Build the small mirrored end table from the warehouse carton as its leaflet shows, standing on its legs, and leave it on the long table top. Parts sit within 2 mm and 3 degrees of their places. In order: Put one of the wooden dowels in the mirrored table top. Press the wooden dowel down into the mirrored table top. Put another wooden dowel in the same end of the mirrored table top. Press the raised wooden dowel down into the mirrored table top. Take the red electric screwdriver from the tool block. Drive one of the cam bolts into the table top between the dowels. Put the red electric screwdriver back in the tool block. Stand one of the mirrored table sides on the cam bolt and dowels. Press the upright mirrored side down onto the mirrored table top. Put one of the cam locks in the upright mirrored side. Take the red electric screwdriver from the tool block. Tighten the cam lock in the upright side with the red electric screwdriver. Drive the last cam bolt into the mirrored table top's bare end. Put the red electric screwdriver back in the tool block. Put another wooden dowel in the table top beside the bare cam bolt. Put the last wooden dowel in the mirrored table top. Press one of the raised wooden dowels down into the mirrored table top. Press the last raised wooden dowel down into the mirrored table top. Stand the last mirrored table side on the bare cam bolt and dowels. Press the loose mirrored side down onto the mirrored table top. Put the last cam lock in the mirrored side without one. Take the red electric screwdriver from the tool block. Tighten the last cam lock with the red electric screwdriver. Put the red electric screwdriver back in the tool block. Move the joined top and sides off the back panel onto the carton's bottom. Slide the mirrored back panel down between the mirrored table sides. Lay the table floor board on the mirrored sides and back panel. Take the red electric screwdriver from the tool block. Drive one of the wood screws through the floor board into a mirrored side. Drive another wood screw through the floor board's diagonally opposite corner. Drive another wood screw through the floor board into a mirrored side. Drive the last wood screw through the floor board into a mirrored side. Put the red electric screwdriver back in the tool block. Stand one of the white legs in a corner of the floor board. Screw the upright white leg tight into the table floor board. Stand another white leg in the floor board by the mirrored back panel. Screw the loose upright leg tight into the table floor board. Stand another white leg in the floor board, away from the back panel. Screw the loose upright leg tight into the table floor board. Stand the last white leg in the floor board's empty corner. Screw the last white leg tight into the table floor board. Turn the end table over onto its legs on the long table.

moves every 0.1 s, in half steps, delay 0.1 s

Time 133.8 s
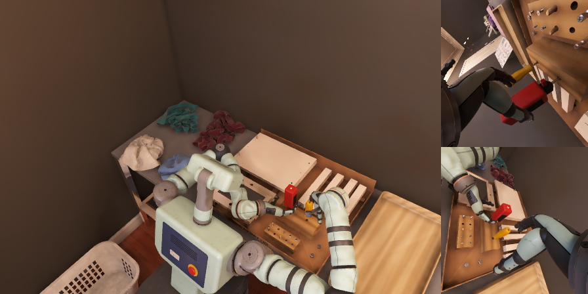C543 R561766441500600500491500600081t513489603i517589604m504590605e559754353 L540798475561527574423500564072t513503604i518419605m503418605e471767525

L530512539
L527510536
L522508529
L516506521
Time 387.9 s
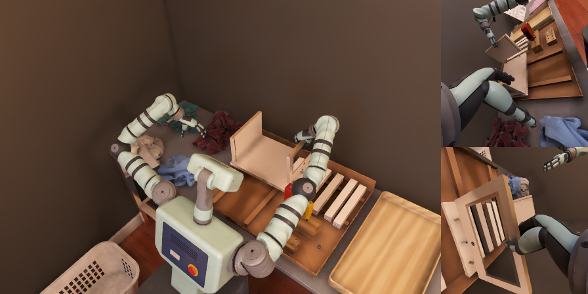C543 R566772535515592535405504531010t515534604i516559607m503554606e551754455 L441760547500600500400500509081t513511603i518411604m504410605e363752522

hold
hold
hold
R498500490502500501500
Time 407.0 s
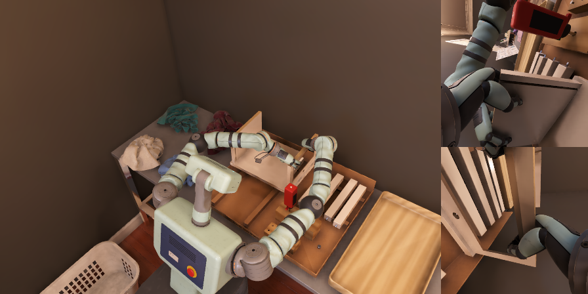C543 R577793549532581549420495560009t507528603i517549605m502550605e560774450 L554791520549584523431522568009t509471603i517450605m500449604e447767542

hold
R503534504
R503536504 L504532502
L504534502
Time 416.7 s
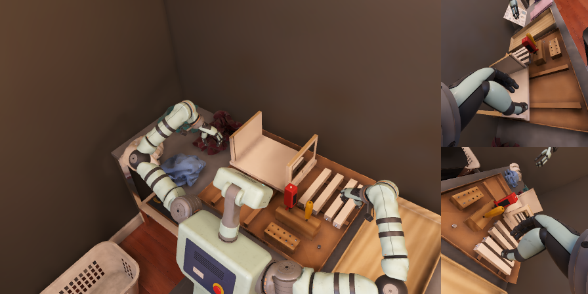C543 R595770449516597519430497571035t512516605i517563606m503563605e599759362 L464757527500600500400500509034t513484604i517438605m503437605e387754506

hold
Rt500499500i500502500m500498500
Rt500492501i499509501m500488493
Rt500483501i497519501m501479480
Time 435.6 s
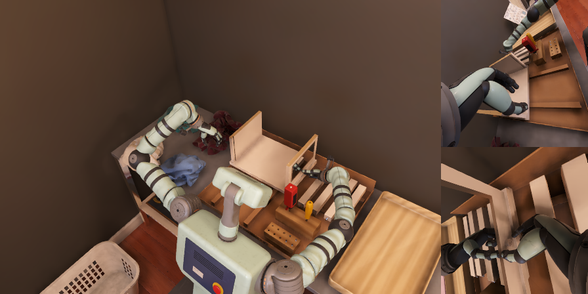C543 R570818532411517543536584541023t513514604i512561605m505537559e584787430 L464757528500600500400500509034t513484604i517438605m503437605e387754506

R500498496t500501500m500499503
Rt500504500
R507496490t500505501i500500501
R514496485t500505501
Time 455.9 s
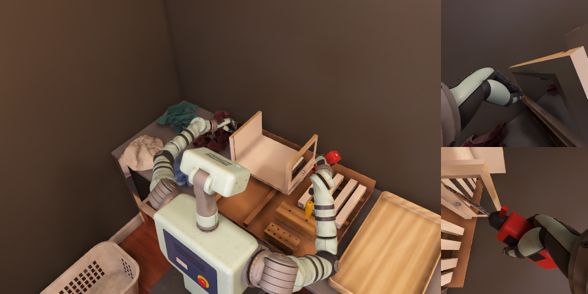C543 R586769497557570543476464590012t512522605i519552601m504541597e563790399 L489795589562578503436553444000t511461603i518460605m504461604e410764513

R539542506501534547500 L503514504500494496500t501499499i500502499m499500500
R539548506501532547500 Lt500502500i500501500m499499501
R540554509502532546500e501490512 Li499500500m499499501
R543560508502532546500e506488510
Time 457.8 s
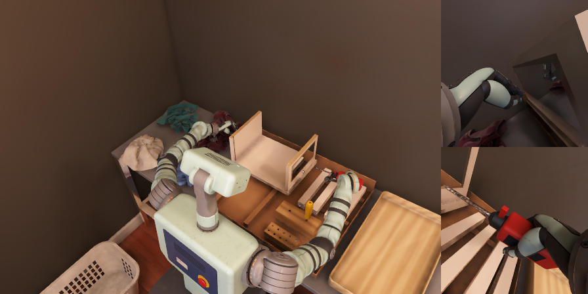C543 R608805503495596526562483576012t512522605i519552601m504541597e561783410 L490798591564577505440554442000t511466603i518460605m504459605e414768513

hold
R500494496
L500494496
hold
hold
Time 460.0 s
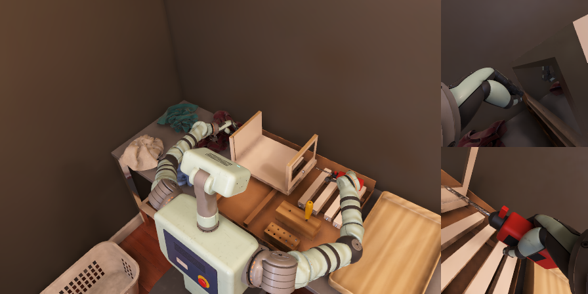C543 R608807503494596527562483576012t512522605i519552601m504541597e579769400 L490798590564577505439554442000t511465603i518459605m504459605e414771512

R500544500e496576509 L500544500e520580496
R501534498e498572508 L499536497i500501500e513574497
R500518496501502498500e499564506 L498518495e507562499
R498498495e494540508 L498498495503500499500e509536500
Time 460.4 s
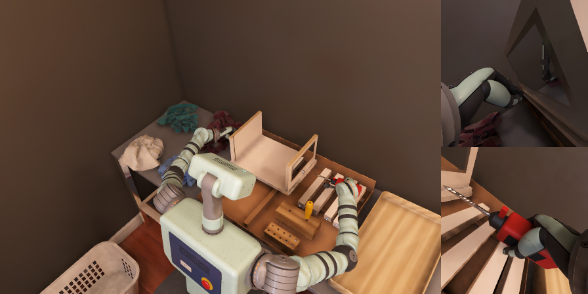C543 R608817503493596526562484576012t512522605i519552601m504541597e578786401 L491809591563577504439553442000t511465603i519459605m504459605e417789510

R497488496501500498500e491512509 L498490495e512512499
L498492495501500498500
hold
hold
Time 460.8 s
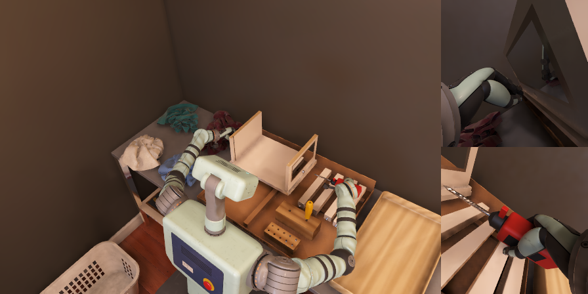C543 R608817503495596527563482576012t512522605i519552601m504541597e578791402 L490809590564577505439554442000t512465603i519459605m504459605e418794510

hold
hold
hold
hold
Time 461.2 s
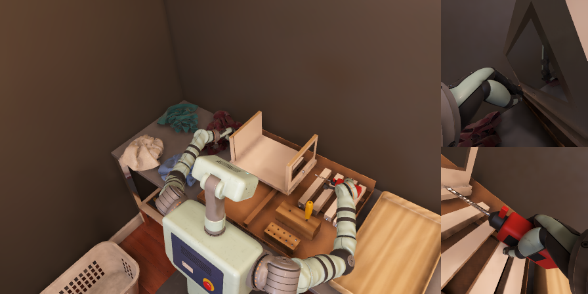C543 R608818503495596526563483576012t512522605i519552601m504541597e578791402 L491810591564577505439554442000t512465603i519459605m504459605e418794510

hold
hold
Le492486507
Lt501498499e478470513
L499494497e476462517
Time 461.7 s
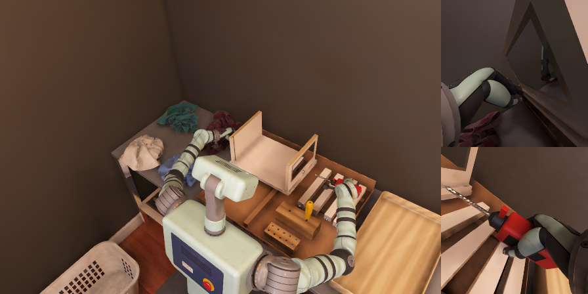C543 R608818503495596526563483576012t512522605i519552601m504541597e578791402 L491810591564577505439554442000t512465603i519459605m504459605e417793510

Li499502499e480460517
Lt501498500e486460515
L497496496e490462515
Le496468513
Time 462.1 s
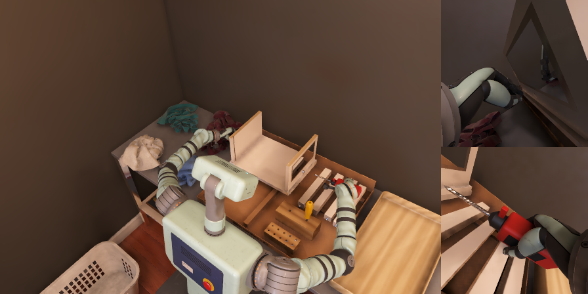C543 R608818503495596527563483576012t512522605i519552601m504541597e578791402 L491809591564577505439554442000t512465603i518458605m504459605e410784514

hold
hold
hold
R494500499499500502500 L504504497
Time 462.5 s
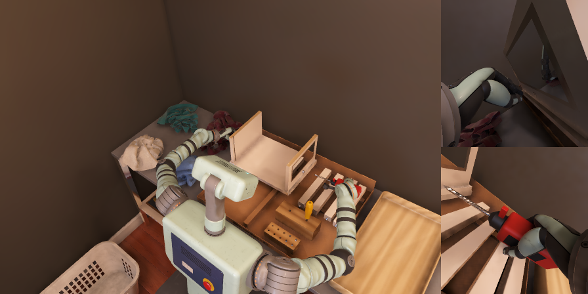C543 R608818503495596526563483576012t512522605i519552601m504541597e578791402 L490809591564577505439554442000t512465603i518458605m504459605e409780515

R487506505498502504500 L507514499
R481512511496504503500 L511524501
R477514515496504504500 L513532502e540532495
R474514516496504504500 L514536503e546532492
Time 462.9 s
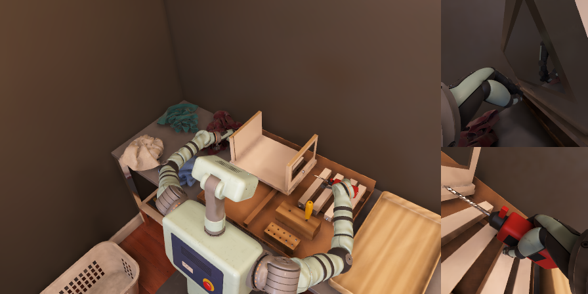C543 R604821505492597524565486575012t512522605i519552601m504541597e575792405 L493815592564577505439554442000t512465603i518458605m504459605e414784515

R478510513 L513536500500498500500e545526495
R482504509 L512526499
R489498504 L508516497
R494496499 L504504497t500498499
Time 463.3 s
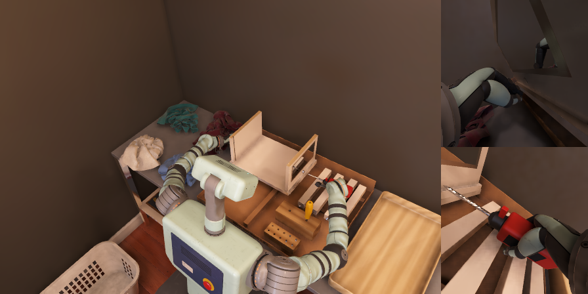C543 R601824508492597523566488574012t512522605i519552601m504541597e573792407 L495822592564576505440554442000t512465603i518458605m504459605e420788514

R496494498
L500496496
hold
hold
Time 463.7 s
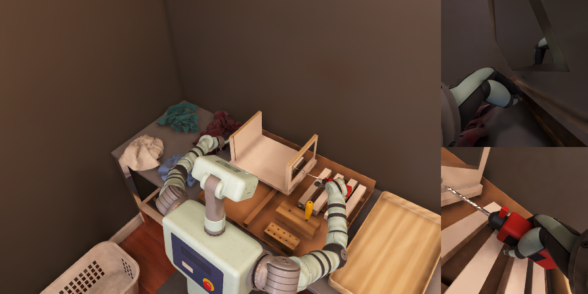C543 R600824509492597523566488574012t512522605i519552601m504541597e573792408 L495823593564577505440554441000t511465603i518458605m504459605e421788514

hold
R496494498 L500500496
R495494502 L503506495
R495494502 L504508493
R495494502 L504508493
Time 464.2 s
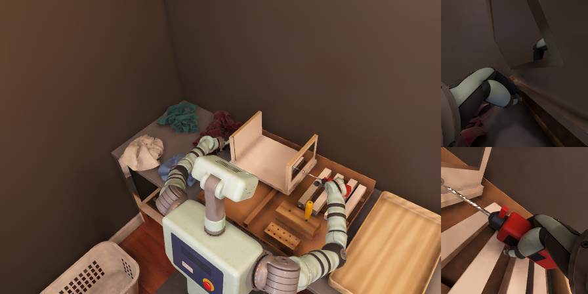C543 R599823509492597523566488574012t512522605i519552601m504541597e573792408 L496824592564577505440554442000t511465603i518458605m504459605e422789513

L504502491
hold
L501496494
hold
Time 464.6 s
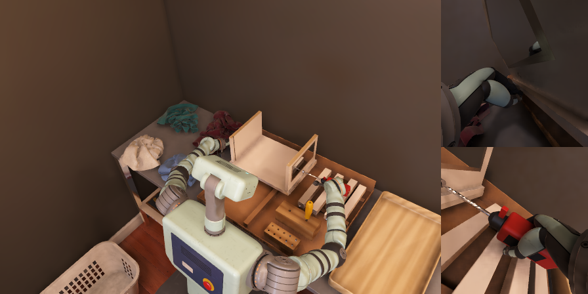C543 R599823510492597523566488574012t512522605i519552601m504541597e572792409 L497826592564577505440554442000t511465603i518458605m504459605e423790513

hold
Li500502500
hold
hold
R499494497
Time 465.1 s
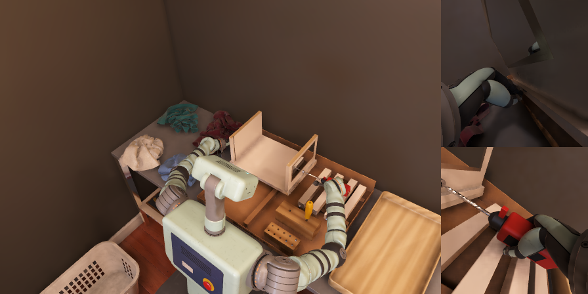C543 R599823510492597523566488574012t512522605i519552601m504541597e572792409 L497826592564577505440554441000t512465603i519458605m504459605e423790513

R498494499
R496496500
R496496500
R496494500
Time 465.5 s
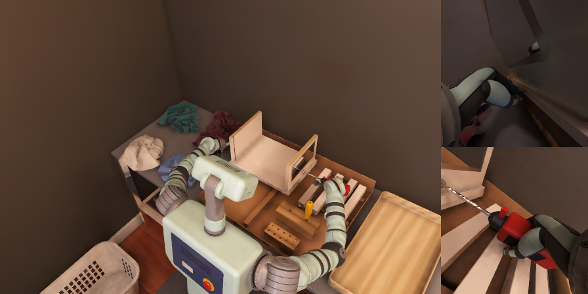C543 R599824510492597523566488574012t512522605i519552601m504541597e572792409 L497826591564577505440554441000t511465603i519459605m504459605e423790513

R493492501
R492494503
R492494503
R490494502
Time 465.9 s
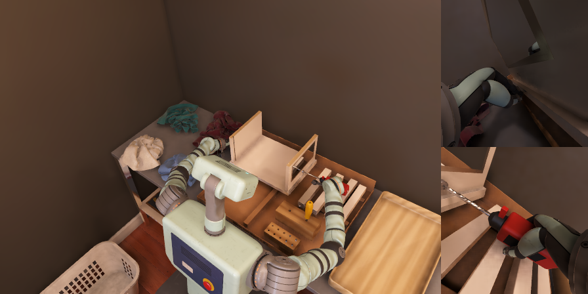C543 R598824511492597523566488574012t512522605i519552601m504541597e571792410 L497826591564577505440554441000t511465603i519459605m504459605e423790513

R489494504
R492494503 Lt501498500
R493494501
hold
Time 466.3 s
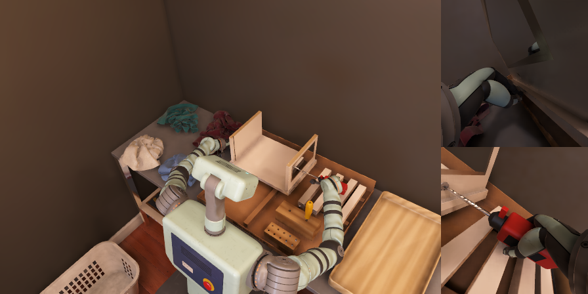C543 R596823512492597523566488574012t511522605i519552601m504541597e571792411 L497826591564577505440554442000t511465603i518459605m504459605e423790513

R496494500
Lt500498499
hold
R494494499
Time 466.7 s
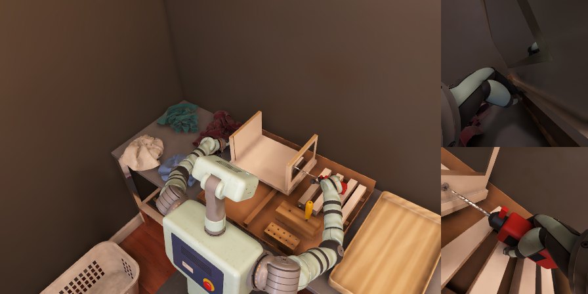C543 R596823513492597523566488574012t511522605i519552601m504541597e571792412 L497826591564577505440554442000t511465604i518459605m504459605e423790513

R490494502
R489496504 Li501500500
R488496505
R487494505 L500496496500502500500t501498499i500499500
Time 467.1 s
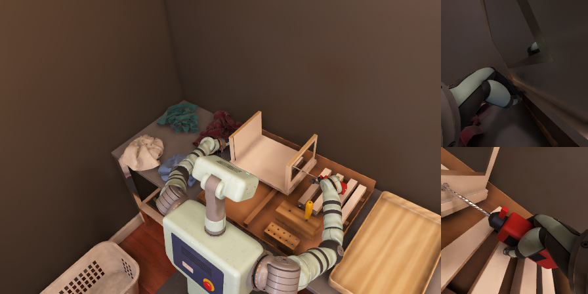C543 R596824513491597524566488574012t510522605i519552601m504541597e570792412 L496826592564577506440554441000t511465603i519460605m504459605e423790513

R487494505
R487496505
L504496493t501498499i501498501
R487496505 Li501497501
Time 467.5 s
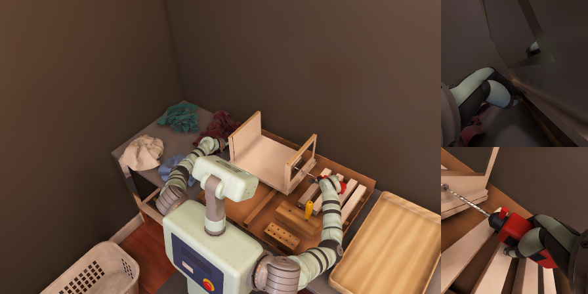C543 R595824513491597524566487574012t510522605i518552601m504541597e570792412 L496825592564577505439554442000t511467603i518462604m504459605e423790513

R486494506
Lt500498499i501497501
R486496506
hold
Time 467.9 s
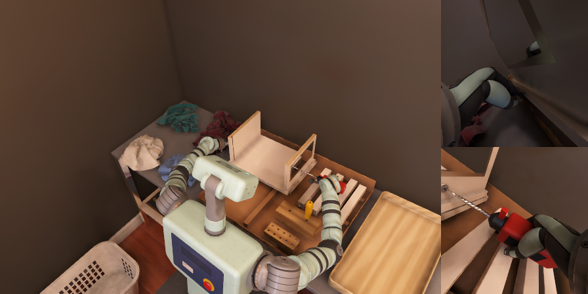C543 R595823514492597525566487574012t509522605i518552601m504542597e570792412 L496825592564577505439554442000t510467603i518462604m504459605e423789513

hold
R484496505
Li502496501
hold
Lt501498499
Li502495502
hold
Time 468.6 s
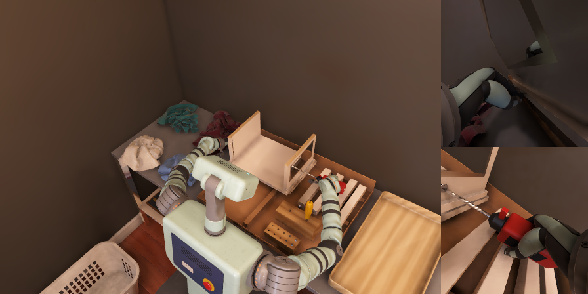C543 R594824514491596525566487574012t509523605i518552601m504542597e570792412 L496825592564577505440554442000t510468603i518463604m504459605e423789513

R484494505
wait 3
Lt500498500i502495502
hold
hold
Lt500498499
hold
hold
R490496502 L507498490
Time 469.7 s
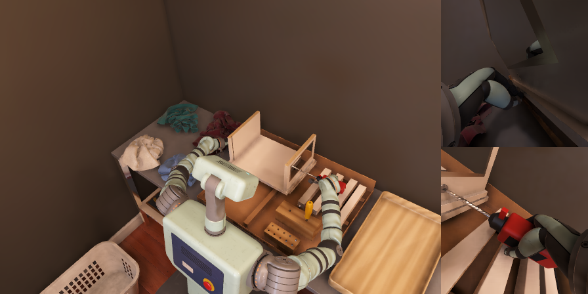C543 R594823514492596525566487574012t509523605i518552601m504542597e570793412 L496825592564577505440554442000t510467603i518463604m504459605e423789513

R495496497 L504498493
R506494487 L499496497
R519492480 L496492500
R525490477 L492490503500500500500
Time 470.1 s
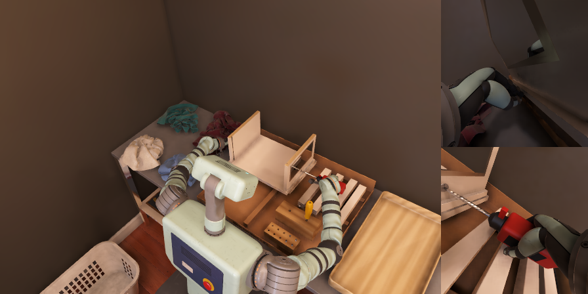C543 R595824513491597524566487574012t511522605i518552601m504542597e570793411 L495825593564577505439554442000t510467602i519460605m504459605e423789513

R523490476 L492490503i499500500
R514492485
L497494496i499501500
Li499502499
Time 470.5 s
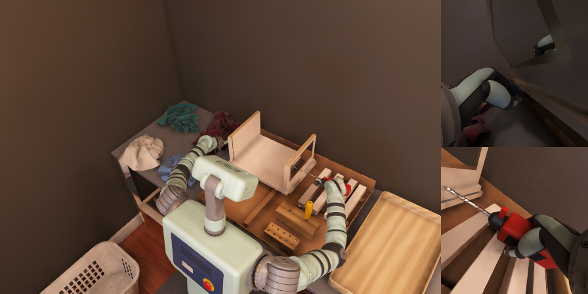C543 R599823509492597523566488575012t511522605i519552601m504542597e572792409 L494825594564577505439554442000t511467602i519458605m504459605e424788514

Lt500498500
hold
hold
R500486496 L497488496t499500500i500499500m500498500
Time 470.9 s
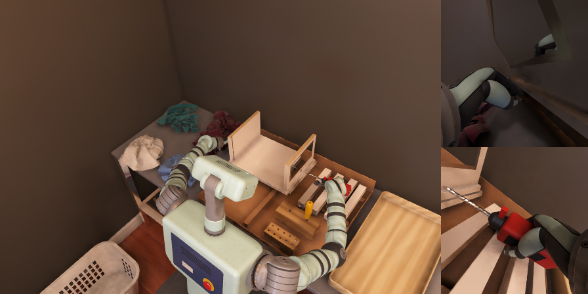C543 R600823509492597523566488574012t511522605i519552601m504542597e572792409 L494825594564577505439554442000t511466603i518459605m504459605e424788514

R500476496 L496478498t499510501i500490502m500489501
R499462493499498497500 L493466501t499520501i501480501m500484500
R501448489500494491500 L490454502t500521501i500477500m500482500
R505432480500484482500 L489438499502502501500i499484499m500484499
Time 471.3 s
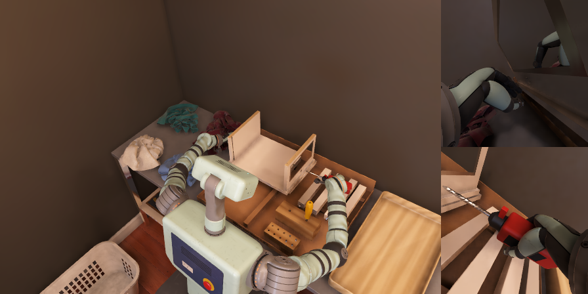C543 R600817509493597523565487575012t511522605i519552601m504542597e573791409 L493820595564577505439554442019t510478604i519447606m504447605e422787515

R509422469500474473500 L488424496503504504500t501507500m500490500
R510416462500468464500 L488408492506508505500t501502500
R507416459499466457500 L490398488508510506500t501500500e471444514
R499420457500464455500 L489394486507512508500t501499500
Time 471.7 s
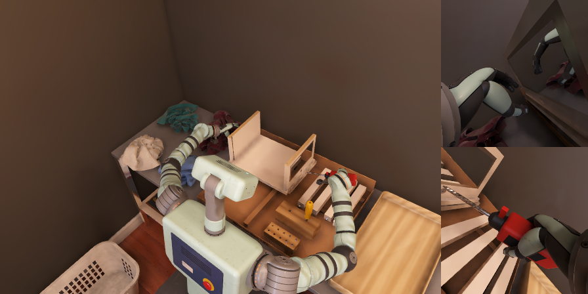C543 R602801503512597523544474586012t511522605i519552601m504542597e579788403 L491803594561579505435554446041t511488604i518435605m504435605e415780517

R492426458500464455500 L488392483507514508500
R483432462498466454500 L487392482509514509500t501500500
R473438464498466454500 L487394482510516512500t501500501
R460446469498466454500 L487394480512518512500
